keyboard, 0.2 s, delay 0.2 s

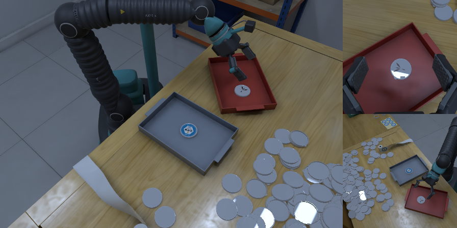R 226 563 609, 66 68 -31, -43 0 -91, 96. Camera 673, -3 79 61, 100 3 0

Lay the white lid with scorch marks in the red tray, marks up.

esc
